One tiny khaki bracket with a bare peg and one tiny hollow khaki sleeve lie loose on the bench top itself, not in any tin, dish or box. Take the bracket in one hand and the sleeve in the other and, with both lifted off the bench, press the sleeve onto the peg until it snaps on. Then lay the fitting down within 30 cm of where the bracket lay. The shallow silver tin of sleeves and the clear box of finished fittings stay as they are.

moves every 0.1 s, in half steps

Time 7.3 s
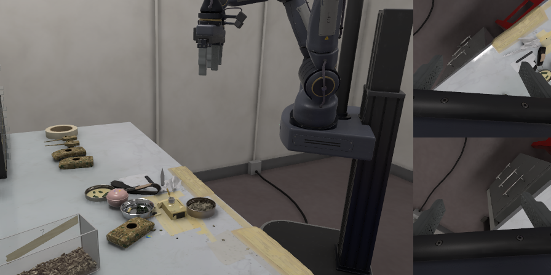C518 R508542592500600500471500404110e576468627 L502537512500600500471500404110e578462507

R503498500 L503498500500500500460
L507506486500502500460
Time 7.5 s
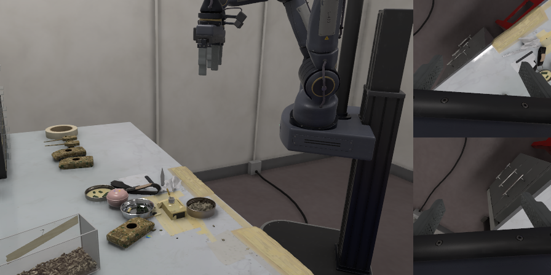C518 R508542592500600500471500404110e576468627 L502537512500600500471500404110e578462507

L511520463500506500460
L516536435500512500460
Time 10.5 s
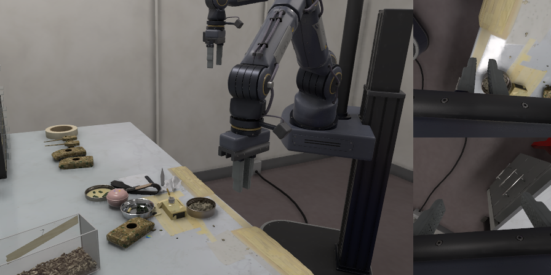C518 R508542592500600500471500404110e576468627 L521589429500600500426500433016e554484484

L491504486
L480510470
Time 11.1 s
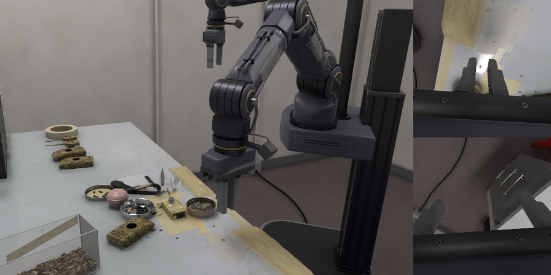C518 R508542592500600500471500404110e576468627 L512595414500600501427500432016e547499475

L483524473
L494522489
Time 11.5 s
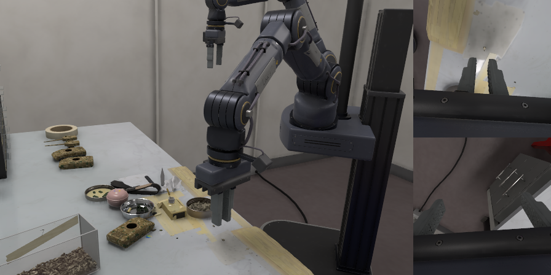C518 R508542592500600500471500404110e577468627 L510599412500600500427500432016e545505473

hold
hold
L499522498
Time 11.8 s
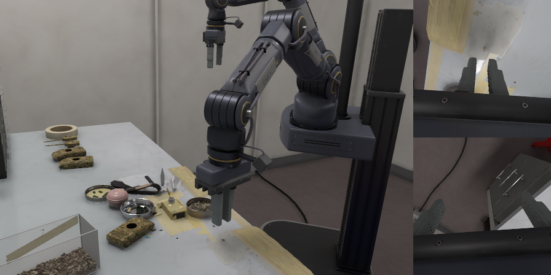C518 R508542592500600500471500404110e577468627 L510599412500600500427500432016e545505473

L496544498
L498542501
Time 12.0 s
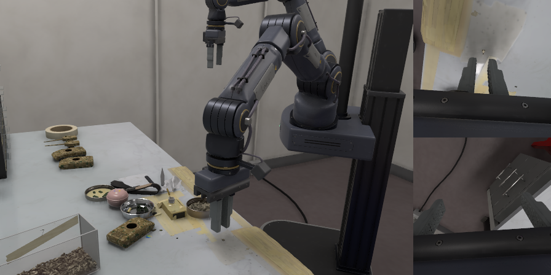C518 R508542592500600500471500404110e577468627 L510604411500600500427500432016e544509471

L501524502
L503512500
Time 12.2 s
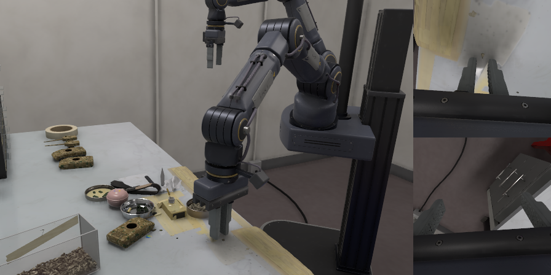C518 R508542592500600500471500404110e577468627 L509607411500600500427500432016e544510471

L501508502
L501502502
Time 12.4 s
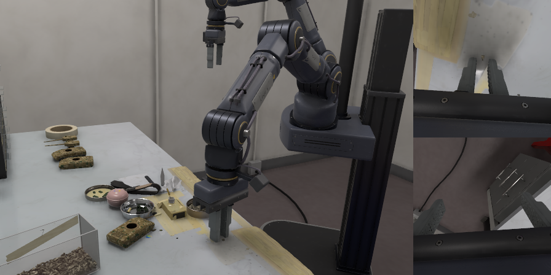C518 R508542592500600500471500404110e577468627 L509609411500600500427500432016e544511471

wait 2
L501500502
L500502503
hold
L500502503500500500500
hold
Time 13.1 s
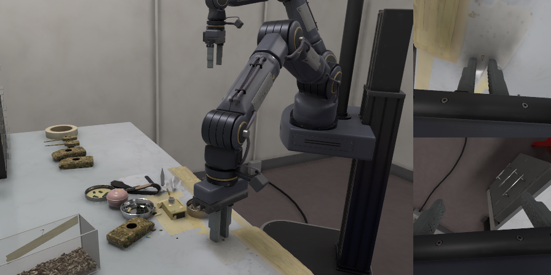C518 R508542592500600500471500404110e576468627 L509609411500600500427500432016e544511471

hold
L500498503
L500494503
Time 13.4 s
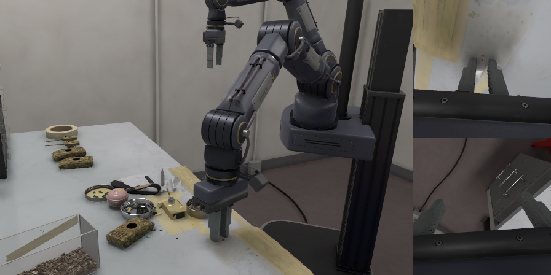C518 R508542592500600500471500404110e576468627 L509609411500600500427500432016e544511471

L500496503
L503500503
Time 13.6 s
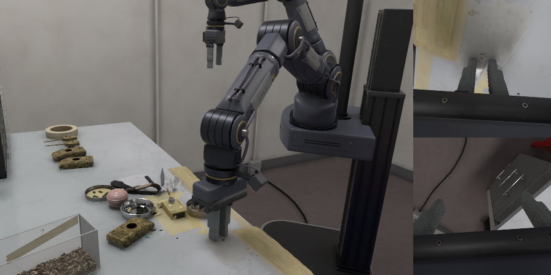C518 R508542592500600500471500404110e576468627 L509608412500600500427500432016e543511471

L504502502
hold
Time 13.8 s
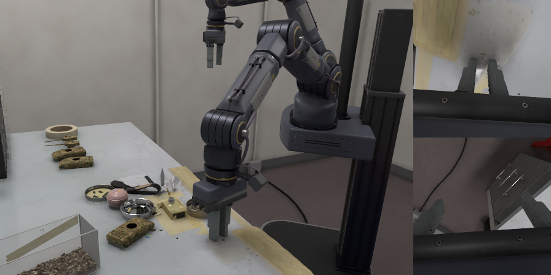C518 R508542592500600500471500404110e577468627 L509609412500600500427500432016e543511471

hold
L503496500
L504494499
L504496499
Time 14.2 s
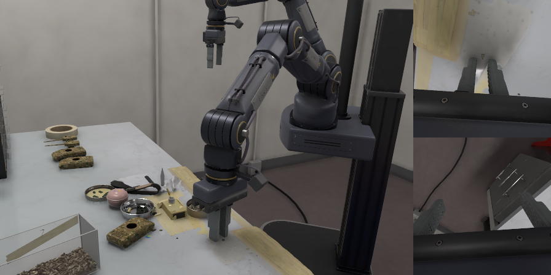C518 R508542592500600500471500404110e577468627 L509608412500600500427500432016e544511471

L503502500
hold
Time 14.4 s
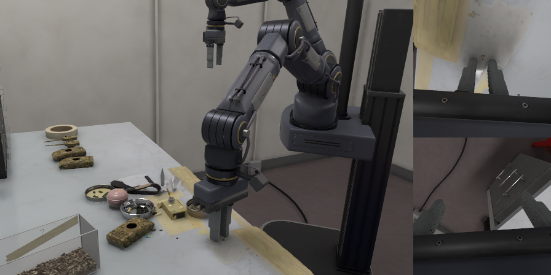C518 R508542592500600500471500404110e577468627 L509609411500600500427500432016e544511471

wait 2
L501500502500500500484
hold
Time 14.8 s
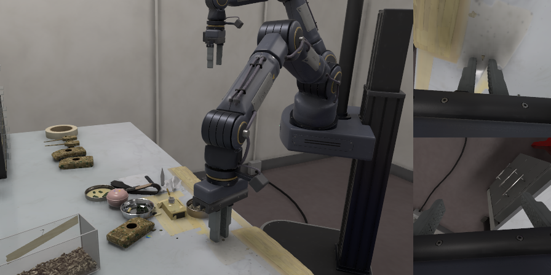C518 R508542592500600500471500404110e576468627 L509609411500600500427500432016e544511471

hold
hold
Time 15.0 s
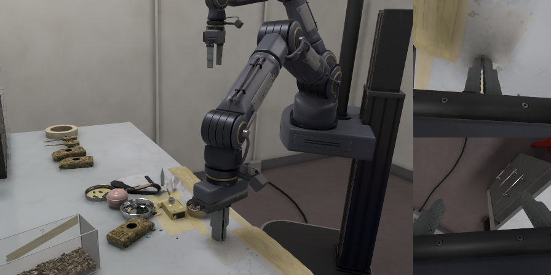C518 R508542592500600500471500404110e576468627 L509609411500600500427500432001e544511471

hold
hold
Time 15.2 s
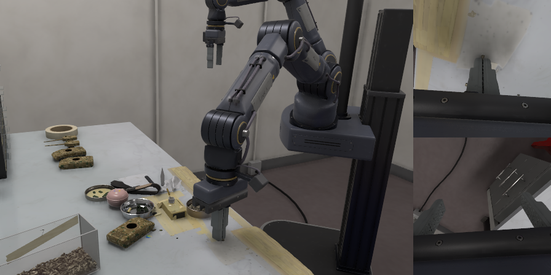C518 R508542592500600500471500404110e576468627 L509609411500600500427500432000e544511471

hold
hold
R499504477491508495460 L503482503500496500500
